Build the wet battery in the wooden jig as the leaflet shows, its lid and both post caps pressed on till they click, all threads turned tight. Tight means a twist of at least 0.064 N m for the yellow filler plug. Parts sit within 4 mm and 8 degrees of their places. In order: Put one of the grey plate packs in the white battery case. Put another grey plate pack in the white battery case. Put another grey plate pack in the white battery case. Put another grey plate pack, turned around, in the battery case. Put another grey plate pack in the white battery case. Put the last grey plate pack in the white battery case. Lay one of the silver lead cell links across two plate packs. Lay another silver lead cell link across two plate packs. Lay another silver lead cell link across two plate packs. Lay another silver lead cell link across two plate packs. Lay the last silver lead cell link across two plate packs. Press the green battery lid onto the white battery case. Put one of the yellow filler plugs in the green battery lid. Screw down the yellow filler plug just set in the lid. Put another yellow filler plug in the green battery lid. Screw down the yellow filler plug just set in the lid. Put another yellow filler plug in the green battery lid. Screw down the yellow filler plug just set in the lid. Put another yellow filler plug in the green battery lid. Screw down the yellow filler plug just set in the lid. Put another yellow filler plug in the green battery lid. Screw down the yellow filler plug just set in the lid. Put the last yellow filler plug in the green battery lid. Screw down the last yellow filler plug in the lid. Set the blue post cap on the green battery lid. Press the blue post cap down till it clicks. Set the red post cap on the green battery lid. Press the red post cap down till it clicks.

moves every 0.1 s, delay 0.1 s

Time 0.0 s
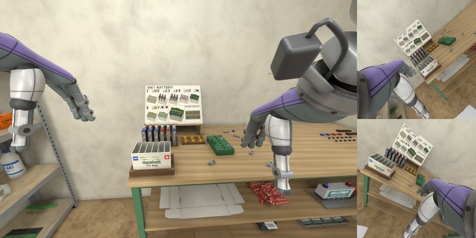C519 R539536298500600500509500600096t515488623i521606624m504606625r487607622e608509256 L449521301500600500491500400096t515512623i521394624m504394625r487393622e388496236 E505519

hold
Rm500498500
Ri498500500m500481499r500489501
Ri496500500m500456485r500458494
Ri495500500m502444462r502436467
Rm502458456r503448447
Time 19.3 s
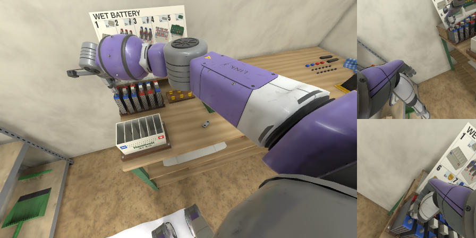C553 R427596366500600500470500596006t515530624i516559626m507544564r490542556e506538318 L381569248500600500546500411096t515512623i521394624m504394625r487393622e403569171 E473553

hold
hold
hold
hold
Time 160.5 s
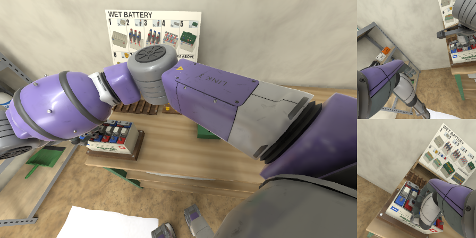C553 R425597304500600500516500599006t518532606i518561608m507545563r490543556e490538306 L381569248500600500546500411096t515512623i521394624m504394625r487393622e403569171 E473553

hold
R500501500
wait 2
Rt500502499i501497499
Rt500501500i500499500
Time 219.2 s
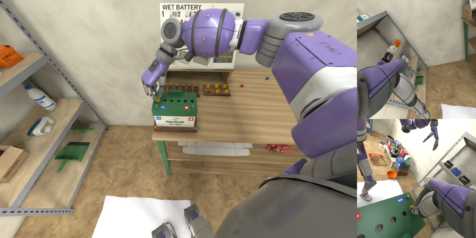C553 R480587344501600500413501452000t514539624i516556625m507544572r490540564e562530328 L381569248500600500546500411096t515512623i521394624m504394625r487393622e403569171 E473553

R500500500500544501500i502489496m500500497r500500497e526478491
R500500500500539500500m500500497
R500500499500537500500m500500497r500500497
R500500499500537500500e506494497
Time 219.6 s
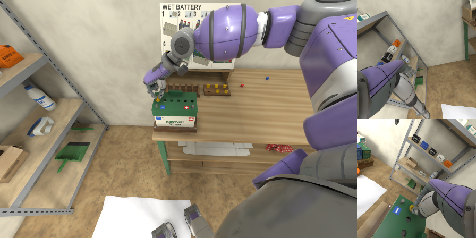C553 R480587344501600500401501512000t515539624i516556625m507544569r490540561e572522324 L381569248500600500546500411096t515512623i521394624m504394625r487393622e403569171 E473553

R500500499500537500500t503513496m500500497r500501497
R500500500500538500500
R499500500500542500500
R499500500500549500500m500500497r500501498
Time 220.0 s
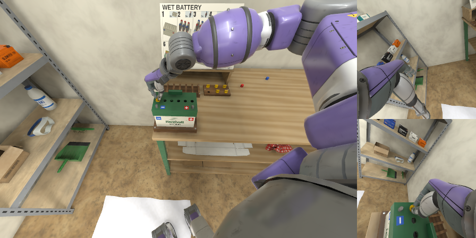C553 R480587344500600499422501562000t515540624i516556625m507544566r490541558e573520324 L380569248500600500546500411096t515512623i521394624m504394625r487393622e403569171 E473553

R499500500501552500500
R499500501501554499500e454500511
R499500501500554499500
R499500501500552499500e450502506
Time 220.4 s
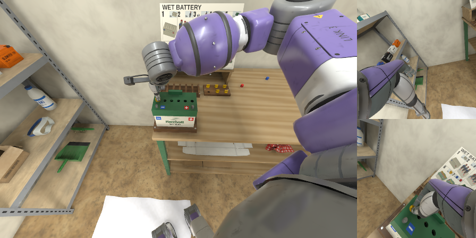C553 R480587344499600499486501599000t514539624i516555625m507544563r490542556e560522328 L381569248500600500546500411096t515512623i521394624m504394625r487393622e403569171 E473553

R499500500501534499500
hold
R500500501500503499500t505513495m500501499r500501500
hold
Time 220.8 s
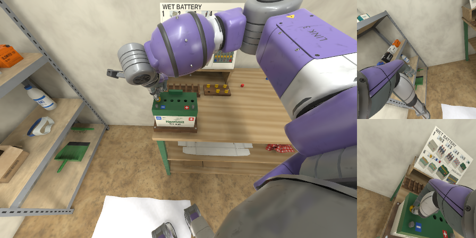C553 R480587344499600500525500597000t514539624i516555625m507544563r490542556e547522329 L381568248500600500546500411096t515512623i521394624m504394625r487393622e403569171 E473553

R499499501499499499500t504511496i501492497
R499498501499489499500t501504499i500497499m500499500
R500496501500476499500t499500500i500501500m500499501r500499500
R500493501500460500500t500499500i500501500e538493496
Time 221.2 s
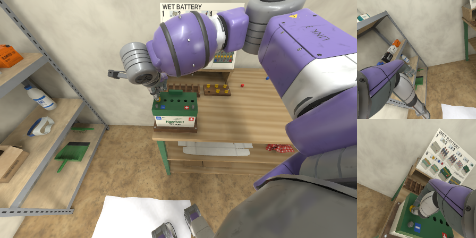C553 R480587344500600500514500599000t514538624i516556625m507545563r490543556e548522329 L381568248500600500546500411096t515512623i521394624m504394625r487393622e403569171 E473553

R500492500499448500500t500499500i500502500e549493492
R501493500499441500500t500498500i500503500e552497488
R501496500499442500500t500495500i499504500m500500502r500499502e542498488
R501499501500448500500m500499505r500499505e529495490
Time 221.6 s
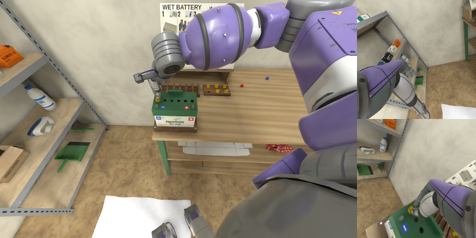C553 R480584344501600500443501582000t514536625i516558625m507544564r490542556e566520326 L380569248500600501546501411096t515512623i521394624m504394625r487393622e403570172 E473553

R501500501500456501500t501497500m500499504r500499505
R500498501499461501500i500501501m499500507r500499506
R500501501499462500500r500499505
R499500501500462501500m500500505r500499504e497515503
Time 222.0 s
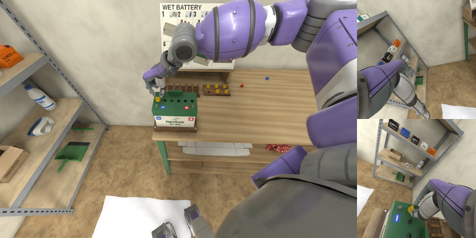C553 R480584344501600500405501531005t515533625i516561626m506543570r490540562e574519323 L381569248500600500546500411096t515512623i521394624m504394625r487393622e403569172 E473553

R500500500500462501500m500500502
R501500500499459500500m500500502r500500501
R500499500500452500500
R499501500500447500500
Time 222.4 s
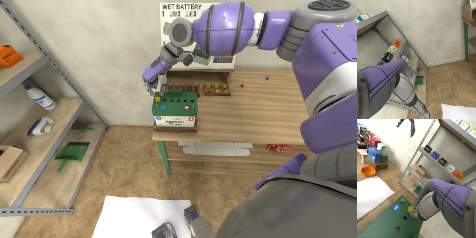C553 R480583344501600500404500473005t515532625i516561626m506543574r490540565e571525325 L381568248500600500546500411096t515512623i521394624m504394625r487393622e403569171 E473553

R499502500500443500500r500500501e450510510
R499503499500441500500
R500505499500440500500
R500507499500444499500e442502500
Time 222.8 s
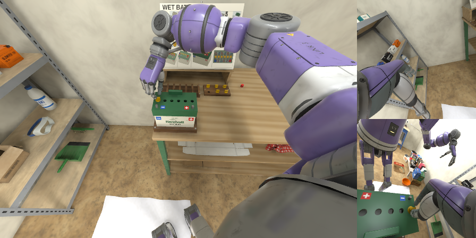C553 R480584344499600500456499410005t515532625i516561626m506544574r490540566e552531329 L381569248500600500546500411096t515512623i521394624m504394625r487393622e403569171 E473553

R500504500500466499500e464497498
hold
hold
hold
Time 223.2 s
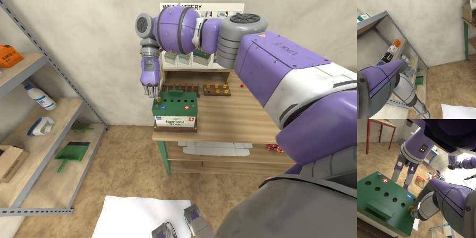C553 R480586344500600499495499400005t515532625i516561626m506544574r490540566e536531329 L381569248500600500546500411096t515512623i521394624m504394625r487393622e403569172 E473553

hold
Rt500501500i500498500
R500502500501501500500t500506500i500494500
R500504500501504500500
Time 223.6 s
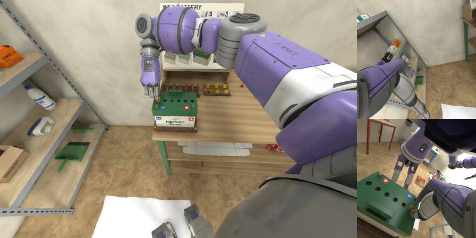C553 R480586344500600499495499400004t515533625i516560626m506544574r490540566e536531329 L381569248500600500546500411096t515512623i521394624m504394625r487393622e403569171 E473553

R500503501500513500500t500506500i501493500
R500501501500523500500t500506499i501494499
R500501500500538500500t500504499i501494498r500500499
R500501500500552500500t501508497i502489496m500500498r500501498e553498499
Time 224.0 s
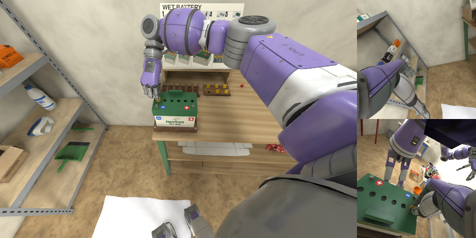C553 R480587344501600500470500405000t515538625i516556627m506544574r490540566e541532329 L381569248500600500546500411096t515512623i521394624m504394625r487393622e403569171 E473553

R501501501500557500500t502513495i502486494m500500497r500500497
R501501501500558500500m500500497r500500497
R500501500500552501500m500500497r500500497e543487490
R500500500500548501500m500500497r500500497
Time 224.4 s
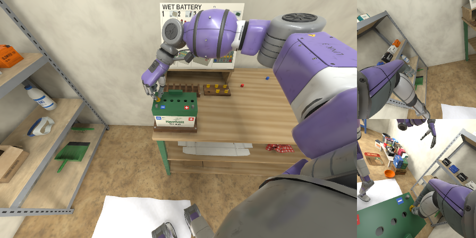C553 R480587344501600500410501457000t514539624i516555626m506544571r490540563e563530327 L381569248500600500546500411096t515512623i521394624m504394625r487393622e403569171 E473553

R501500500500543501500m500500497r500500497e522479492
R500500500500540501500
R500500500500537500500t503512496m500500497r500501497
R500501499500537499500e505500498
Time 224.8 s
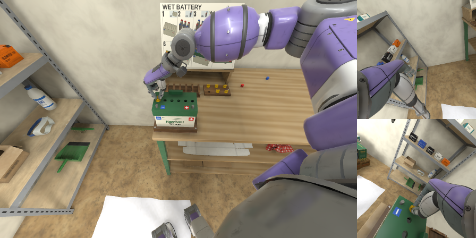C553 R480587344500600500401500517000t514539624i516555626m506544568r490540560e573522324 L381569248500600500546500411096t515512623i521394624m504394625r487393622e403569171 E473553

R500501500500539499500e501514501
R500501500500543500500m500500497r500501498
R500501500501549500500
R500500500501554500500
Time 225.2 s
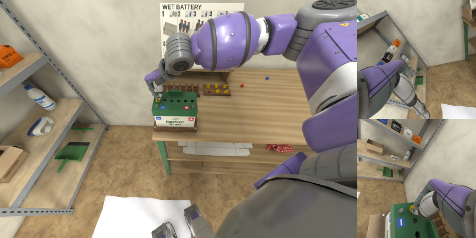C553 R480587344500600499428501569000t514539624i516555626m506544565r490542557e573524324 L381569248500600500546500411096t515512623i521394624m504394625r487393622e403569171 E473553

R500500500500559500500m500501498r500501499e454503512
R500500500500560499500
R500500500501555499500e448504507
R499500500501544499500
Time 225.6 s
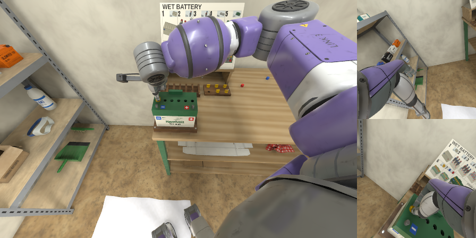C553 R480587344499600499503501600000t513538624i516554626m506545563r490543556e556526329 L381568248500600500546500411096t515512623i521394624m504394625r487393622e403569171 E473553

R500500500500538499500e463494500
R500500499499535499500t507513495e465483498
R500500499499530498500t508511496i502490496e470480497
R500500499500520499500t509510497i502492497e480487497
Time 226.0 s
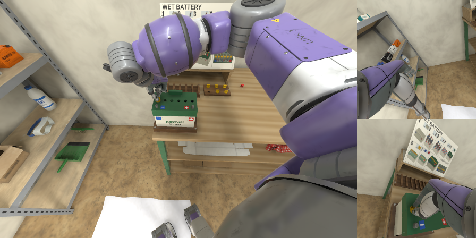C553 R480587344499600500555500583000t511538624i516554625m506545563r490543556e540524329 L381569248500600500546500411096t515512623i521394624m504394625r487393622e403569171 E473553

R500500499500514499500t509511497i501491497e487491497
R500500500500512500500t510512496i501489496e488492497
R500500500500511500500t510514496i501487495
R500500500500500500500t511514496
